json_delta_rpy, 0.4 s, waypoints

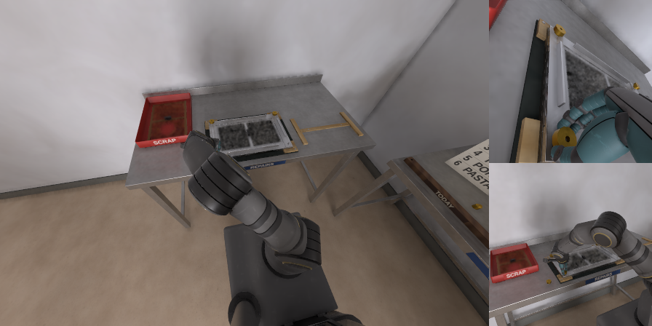R 512 183 34, 1 1 -100, 84 -55 0, 18, tips 12 24 104, 21 53 105, 6 57 105. Base. Head -12 54. Camera 12 146 630, 57 -12 -81, -20 -98 0

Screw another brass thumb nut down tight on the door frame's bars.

{"arm": {"position": {"x": -0.5, "y": -2.3, "z": 0.5}, "rotation": {"roll": -0.3, "pitch": 0.5, "yaw": -22.4}, "grip": 0.04, "thumb": {"thumb_x": 4.4, "thumb_y": 15.3, "thumb_z": -4.8}, "index": {"index_x": -2.4, "index_y": -8.8, "index_z": -3.4}, "middle": {"middle_x": -1.0, "middle_y": -10.0, "middle_z": -4.0}}, "base": {"forward": 0.0, "left": -0.1, "turn_left": 0.0}, "head": {"pan": -0.1, "tilt": 0.0}}
